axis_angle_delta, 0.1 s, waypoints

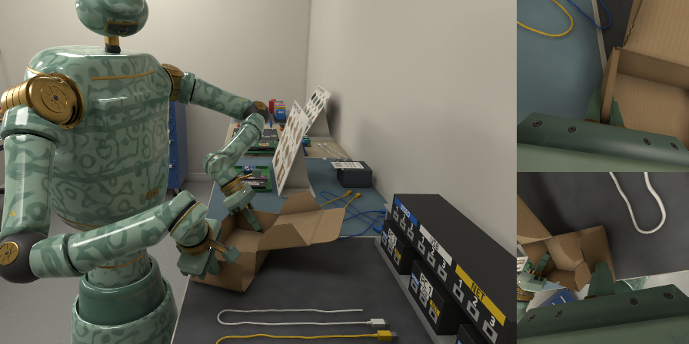R 435 -199 868, 1 52 -85, 1 -85 -52, 0. L 435 101 827, 60 0 -80, 1 -100 1, 9. Base. Camera 748 -819 1340, -30 89 -34, 94 33 2

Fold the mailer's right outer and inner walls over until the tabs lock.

right position: 0.1 -0.1 -0.4; rotation: 0.99 -0.14 0.00 2.1; gripper: 0.0
left position: 0.2 0.2 -1.1; rotation: -0.60 -0.80 -0.06 1.2; gripper: 0.7
base: 0.0 0.0 0.0
